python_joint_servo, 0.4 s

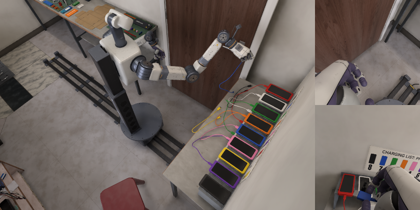R joints 60 22 7 81 -38 -96 60, 636 -571 1138, 42 -30 -85, -10 -95 29, 4, tips 18 33 106, 18 59 109, 6 45 65, -10 42 58, -22 41 53. L joints 15 27 -27 126 52 -96 54, 365 63 841, -51 -44 -74, -86 21 46, 14, tips 17 -26 106, 17 -67 108, 7 -43 74, -10 -40 66, -21 -39 60. Torso joints 663. Base. Camera -317 -1032 2104, 26 48 -84, 79 -60 -10
right.servo_j([1.047, 0.378, 0.121, 1.420, -0.656, -1.682, 1.038])
right.gripper.move(0.004)
right.move_thumb(0.018, 0.033, 0.106)
right.move_index(0.018, 0.059, 0.109)
right.move_middle(0.006, 0.045, 0.065)
right.move_ring(-0.010, 0.042, 0.058)
right.move_little(-0.022, 0.041, 0.053)
left.servo_j([0.256, 0.472, -0.472, 2.202, 0.905, -1.681, 0.947])
left.gripper.move(0.014)
left.move_thumb(0.017, -0.026, 0.106)
left.move_index(0.017, -0.067, 0.108)
left.move_middle(0.007, -0.043, 0.074)
left.move_ring(-0.010, -0.040, 0.066)
left.move_little(-0.021, -0.039, 0.060)
torso.move(0.663)
base.move(0.000, 0.000, 0.000)

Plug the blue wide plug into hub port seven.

right.servo_j([1.121, 0.393, 0.080, 1.405, -0.689, -1.699, 0.994])
right.gripper.move(0.000)
right.move_thumb(0.018, 0.036, 0.105)
right.move_index(0.019, 0.054, 0.106)
right.move_ring(-0.011, 0.042, 0.058)
right.move_little(-0.021, 0.041, 0.052)
left.servo_j([0.255, 0.473, -0.471, 2.204, 0.906, -1.680, 0.947])
left.gripper.move(0.015)
left.move_thumb(0.017, -0.026, 0.107)
left.move_middle(0.007, -0.043, 0.075)
left.move_little(-0.021, -0.039, 0.059)
